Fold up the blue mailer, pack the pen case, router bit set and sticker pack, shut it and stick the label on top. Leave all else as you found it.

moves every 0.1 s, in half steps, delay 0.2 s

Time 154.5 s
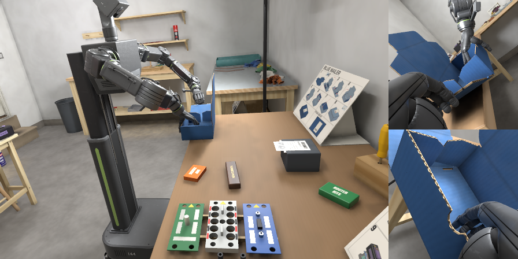C521 R478617549489599497594511532071t513499604i517582605m502582604r490576602l477578591e453547470 L493608623507589454486546588041t513488604i518436606m503433605r490433603l477431592e439531687

L510478403484510498500i500489500m500496501
L506468420482510499500i500493500m500497501
L505464428479510497500i500498500
L504462431479508497500
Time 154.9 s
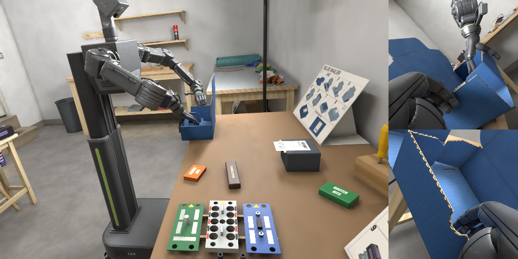C521 R478617549489599497594511532070t513499604i516582605m503581604r490576602l477578591e453547470 L496606609506584446491555583043t513488604i518432605m503433605r490433603l477431592e446535683

L501464427480508499500i500501500m500501500
L499468427484508500500
L497474430488510500500
L497482438494510499500
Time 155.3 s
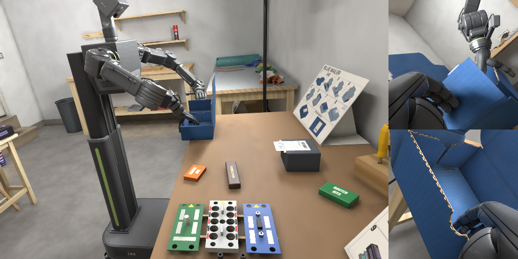C521 R478617549489599496594511531070t513498604i516582605m503581604r490576602l477578591e453547470 L496599596504576435496565576043t513488604i518434605m503432606r490433603l477431592e450537680

L498490446498510500500i500498501
L499498452506512499500i500497501
L499506454514512500500
L500516458522510499500i500498500
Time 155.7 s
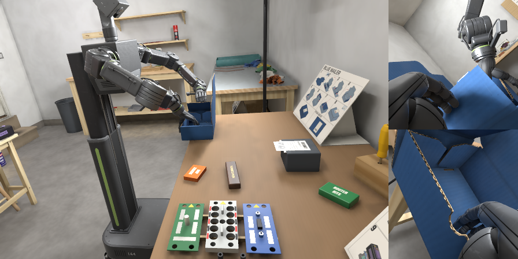C521 R478617549489599496594511532070t513498604i516582605m503581604r490576602l477578591e453547470 L496596586500574433501567574042t513488604i518434606m503433606r490433603l477431592e454540676

L498524462526508498500
L497530468530506497500
L498532474530502497500i500501500
L499524482522500499500m500499500
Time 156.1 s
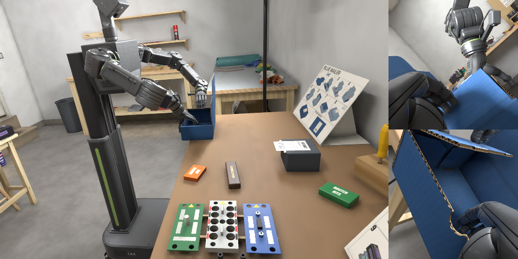C521 R478617549489599496594511532070t513498604i516582605m503581604r490576602l477578591e453547470 L495599579496582443506558582043t513488604i518431606m503434605r490433603l477431592e461539671

L500514490m500499500
hold
Lt501497501
Lm500499501
